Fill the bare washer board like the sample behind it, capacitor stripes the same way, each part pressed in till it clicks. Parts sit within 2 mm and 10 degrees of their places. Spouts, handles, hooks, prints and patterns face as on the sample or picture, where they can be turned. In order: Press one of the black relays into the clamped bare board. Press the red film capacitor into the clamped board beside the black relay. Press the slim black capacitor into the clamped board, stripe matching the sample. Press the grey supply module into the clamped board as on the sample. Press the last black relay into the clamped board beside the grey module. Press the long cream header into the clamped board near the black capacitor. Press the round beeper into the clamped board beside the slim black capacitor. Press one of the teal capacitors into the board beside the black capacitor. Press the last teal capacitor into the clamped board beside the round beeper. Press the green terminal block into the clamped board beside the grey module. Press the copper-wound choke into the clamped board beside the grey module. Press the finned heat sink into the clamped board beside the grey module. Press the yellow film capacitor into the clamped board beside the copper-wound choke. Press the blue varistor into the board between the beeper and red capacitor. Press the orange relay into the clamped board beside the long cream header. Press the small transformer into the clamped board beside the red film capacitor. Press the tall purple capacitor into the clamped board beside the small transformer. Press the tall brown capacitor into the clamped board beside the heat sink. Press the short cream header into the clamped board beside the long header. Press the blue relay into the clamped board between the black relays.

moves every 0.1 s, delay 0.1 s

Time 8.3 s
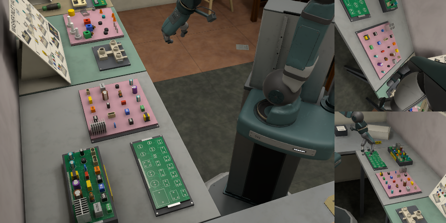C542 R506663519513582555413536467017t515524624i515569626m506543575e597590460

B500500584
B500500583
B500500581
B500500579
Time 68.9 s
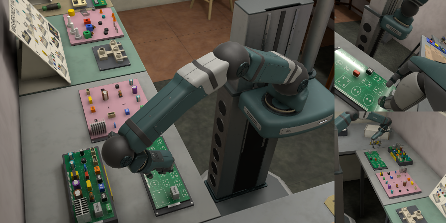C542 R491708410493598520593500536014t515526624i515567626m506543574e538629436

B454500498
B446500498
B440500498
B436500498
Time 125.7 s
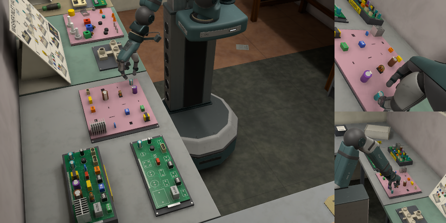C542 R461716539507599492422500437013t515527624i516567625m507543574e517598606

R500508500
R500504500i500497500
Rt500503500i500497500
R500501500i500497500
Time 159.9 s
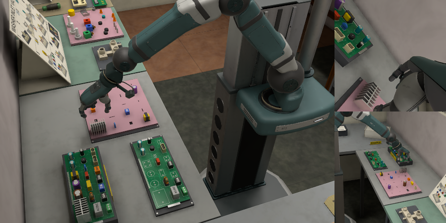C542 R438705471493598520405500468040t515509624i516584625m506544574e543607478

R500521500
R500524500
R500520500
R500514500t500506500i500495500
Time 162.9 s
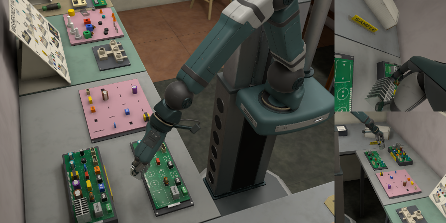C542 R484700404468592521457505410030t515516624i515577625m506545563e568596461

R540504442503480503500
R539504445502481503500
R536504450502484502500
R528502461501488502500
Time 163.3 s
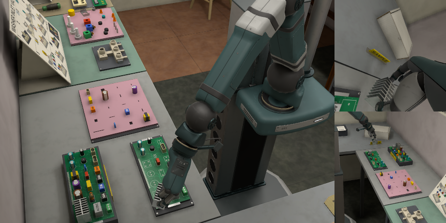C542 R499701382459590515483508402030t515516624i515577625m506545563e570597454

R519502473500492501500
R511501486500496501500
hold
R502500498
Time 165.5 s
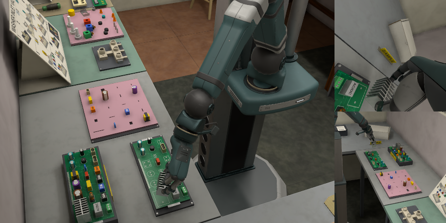C542 R496702401456589511493509401030t516516624i515577625m506545563e563598477

B433500500
B430500499
Rt500512498 B430500499
B430500499
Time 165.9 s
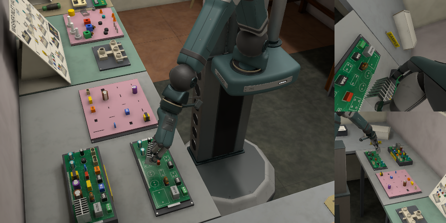C542 R487702429456589511493509401030t516516624i515577625m506545563e553598504

B431500500
B433500500
B437500500
B441500499
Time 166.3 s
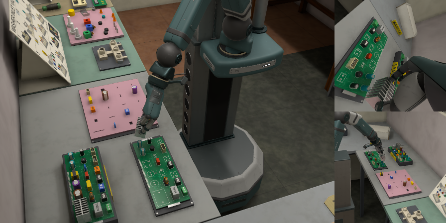C542 R478701457456589511493509401030t516516624i515577625m506545563e544598532

B447500499
B453500500
B460500500
B468500500
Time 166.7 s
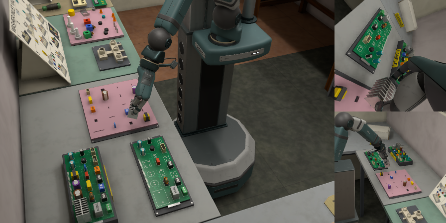C542 R470701478456589511493509401030t516516624i515577625m506545563e537598555

B476500500
B485500500
B493500500
R500500499
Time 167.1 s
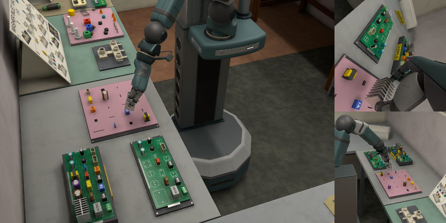C542 R468701487456589511493509401030t516516624i515577625m506545563e533598565

hold
hold
hold
R504500489500498500500
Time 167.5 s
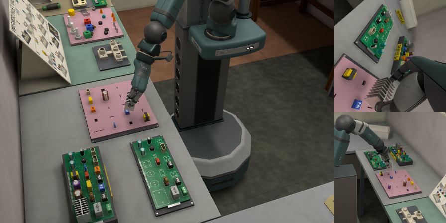C542 R467701487456589511493509401030t516516624i515577625m506545563e533598566

R509500477500496500500
R513500466500494500500
R516499457500493500500
R520500448500492500500t499513498
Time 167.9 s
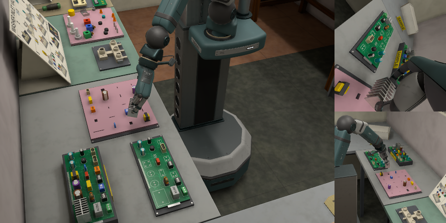C542 R472701473455589508501509400030t516516624i515577625m506545563e532601559

R522500441500491500500
R523500439500491500500
R524499439499491500500
R524499439499492500500
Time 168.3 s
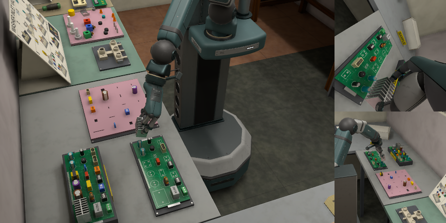C542 R480702451455589503513510401030t514516624i515577625m506545563e532608549

R524499439499492500500
R524500439499493500500
R524500439499493500500
R522500444499494500500
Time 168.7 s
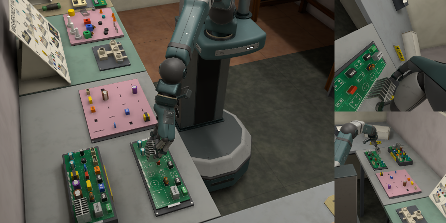C542 R490701424455589498523510403030t514516624i516577625m506545563e533621534

R519500451499495500500
R515499461499496501500t502512499
R511499471499497501500
R506499485
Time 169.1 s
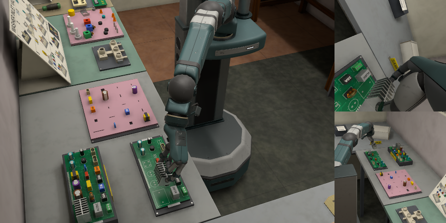C542 R498701404455589495530510405030t515516624i516577625m506545563e534647518

hold
R500498499499500500500
R500499499
hold
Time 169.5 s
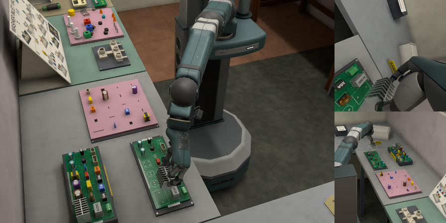C542 R498701403455589494531509405030t515515624i516577625m506545563e534649517

R500501500
R498507498498500501500
R496516495497500501500
R496524496
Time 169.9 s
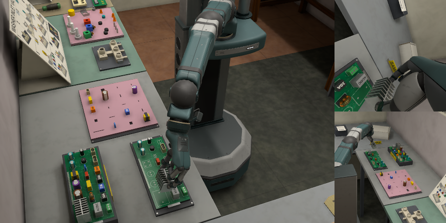C542 R498704402454589492531508405030t515515624i516577625m506545563e534649517

R497530498499500500500
R499525499
R500514500
R500507500
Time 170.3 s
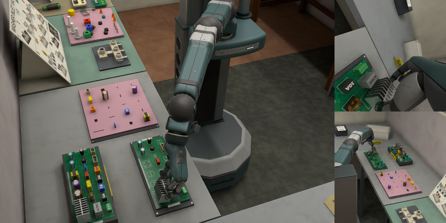C542 R497714401454588491530507405030t515515624i516577625m506545563e533653516

R500504500
R500504500500500500500
R500504500
R499504500
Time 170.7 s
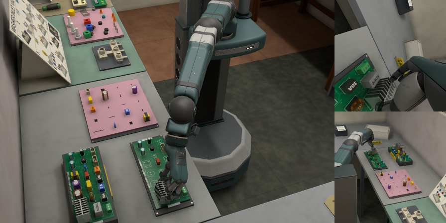C542 R497716401454588491530506405030t515515624i515577625m506545563e533654516

R498504500500499501500
R497503499
R497502499499499501500
R498501500498499502500
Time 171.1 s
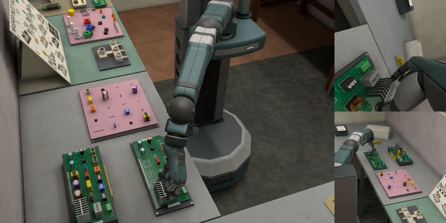C542 R495716400453587490531506405031t514515624i515576625m506545563e533654516

R499500501497499502500
R498502501495499503500
R498503501495499503500
R499502501497499502500
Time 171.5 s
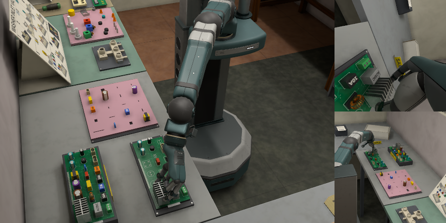C542 R494716401450585484532502405031t515515624i515576625m506545563e533650517

hold
hold
R500506501t501518497i501485498
R500511501t503529493i503474493m500500501
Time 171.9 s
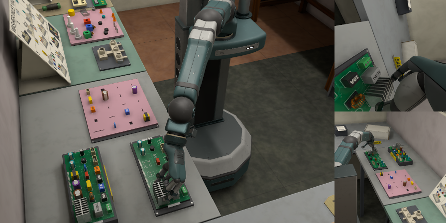C542 R494716401449584483533500406031t515515624i515576625m506545563e533648518

R500516502t504539488i504464488
R500519502i505463488
R500518501t506538488i507462487m500500499
R500515500
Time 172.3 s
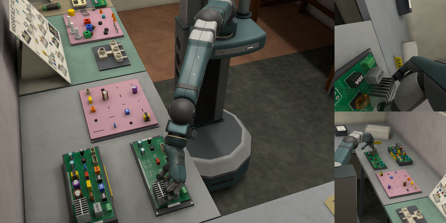C542 R495719401448584481533499406028t511517624i513577625m506545564e533648518

R499502499
R499492498
R499491498
hold
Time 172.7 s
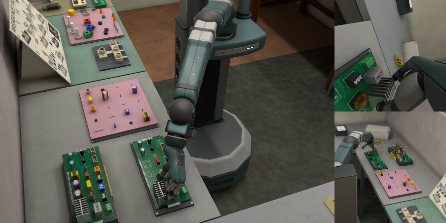C542 R495718401449584483533501406029t514516624i514576625m506545563e533648518

hold
hold
R500497501t501521496i503481496
R500499501t499500500i499500500
R500499501t500498500i499502500
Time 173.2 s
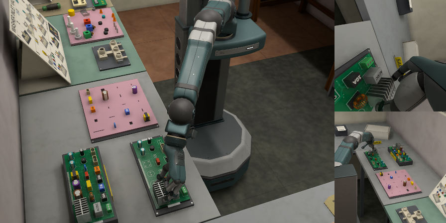C542 R495718401449584483533501406030t514515625i515576625m506545563e533648518

R500497501t500496500i499504500
R499489501t501493499i500507500m500499503
R497481503500501499500t501495500i501507500m500499507
R488475518499506496500t501499500i501502500m500498507
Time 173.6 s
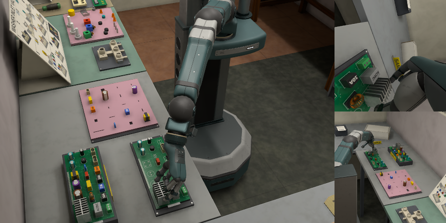C542 R495714401449584483533500405039t514509624i514582625m506544565e533647518

R477475535499512493500t501509500i501493500m500500508
R468481548499516490500t500513500i500488500
R464490554499519489500t500512500i500488500
R462496557498520488500t500510500i500488500
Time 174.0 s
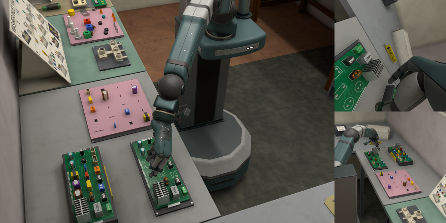C542 R484706417456589490514496401027t515518624i515575625m506543573e531631527

R461498559498521488500t500509500i500495500
R461499559498521489500t500502500i500495500
R460500559498522489500t500503500
R459501559497523489500t500503499i500494499
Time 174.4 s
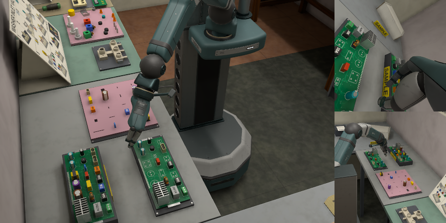C542 R467705445472596498478492403014t515526624i515566626m506544574e525616543

R459503559497523489500t501516496i502484495m500500498
R460503559496523490500t500505499i501495499m500500501
R460502560496524490500t499497501i499506501m500500501
R459502561495524490500
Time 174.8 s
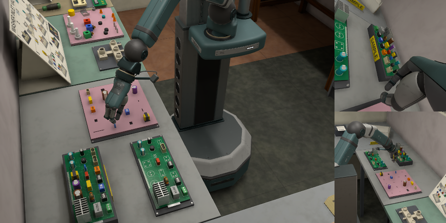C542 R453706467485599499448492415001t515535623i516557623m506544574e521611551

R459503560495525491500t500496501
R460503560495525491500i500502501
R460503561495525492500
R462503560494524493500
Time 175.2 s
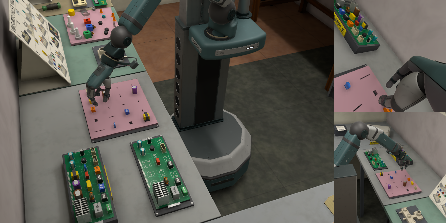C542 R437707492499600494420495441010t515529624i515565625m506544574e516608561

R465503555495522493500
R473502542496517495500
R481501529497512497500
R490500516
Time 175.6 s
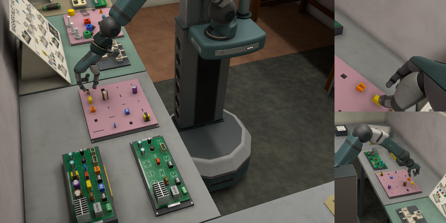C542 R424708512505599485405500469011t515529624i515565626m506544574e511607569

R496500507500502500500
hold
hold
hold
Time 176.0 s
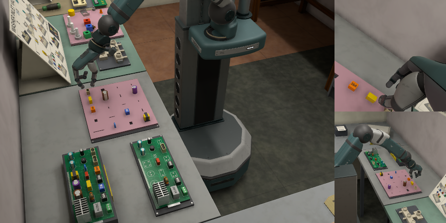C542 R423708514505599485405500470011t515529624i515565626m506544574e511607570

hold
R501507496500499500500
R503515492501498500500
R502523492501498500500
R502528495
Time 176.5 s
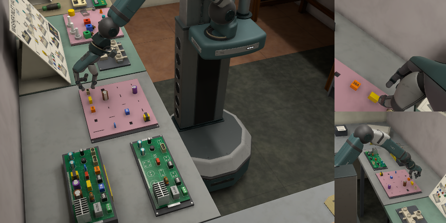C542 R423711513505599485405500469011t515529624i515565626m506544574e509608569

R501524498500499500500
R501516499t500505500i500494500
R500509500
R500505500i500494500
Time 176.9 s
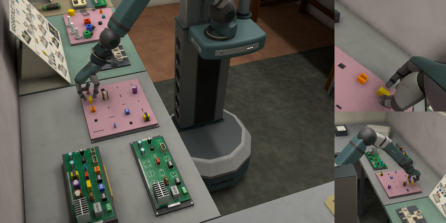C542 R424721511505599486406500467009t515530624i515564626m506544574e505613566

Rt500504500i501494500
Ri501494500
Rt500499500i500497499
Rt501504498i501494497m500500499
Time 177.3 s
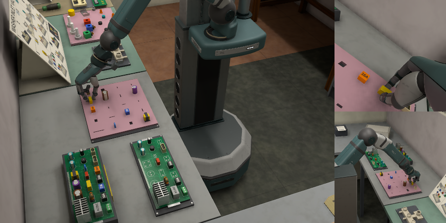C542 R424722511505599486405500467002t515534625i516558627m506544574e505613565

Rt501509497i502490496m500500497
Rt501513496i502489496
R500498500m500500497
R500491500t501511497m500500497
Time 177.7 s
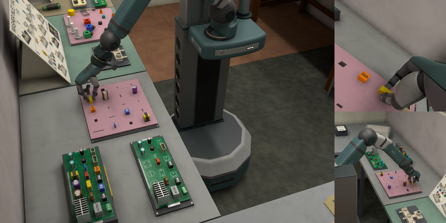C542 R424722511505599486405500467001t516534624i516556625m506544572e505613565

R501481500m500500497
R503466499m500500497
R509457498499500499500
R528465495497501498500m500500497
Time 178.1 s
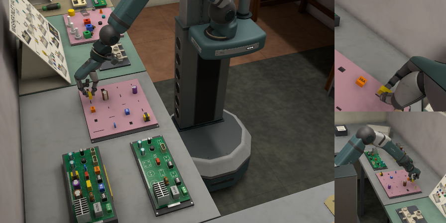C542 R424714511505599486405500467000t515535624i516556625m506544568e508610567

R548481492496501497500
R558494490495501496500m500500497
R560501490495501495500
R557505490496500495500m500501498
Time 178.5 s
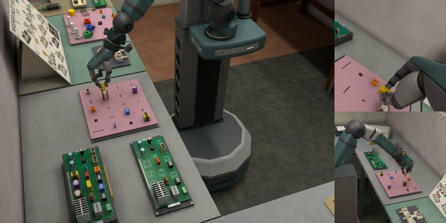C542 R445704508509597479405502469000t515535624i516556625m506544565e525599572

R553505490496500495500
R540504491497500496500
R527503493498500497500
R514502496
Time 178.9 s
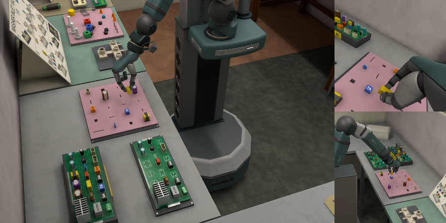C542 R464706505515595474405506469001t515535624i516556625m506545563e532595574

hold
hold
hold
hold
hold
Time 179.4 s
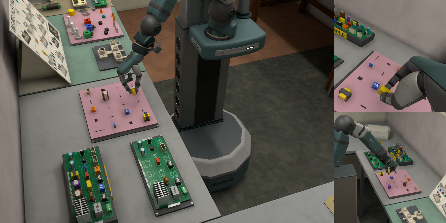C542 R467706504516595473405507468001t515535624i516556625m506545563e533595574

B506500500
B516500500
B528500500
B538500501
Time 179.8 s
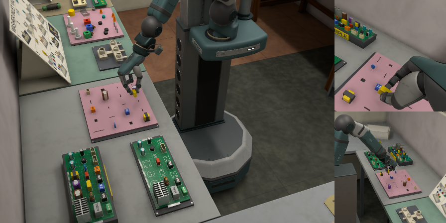C542 R469706498516595473405507468001t515535624i516556625m506545563e535595568

B547500501
B554500501
B560500501
B565500502
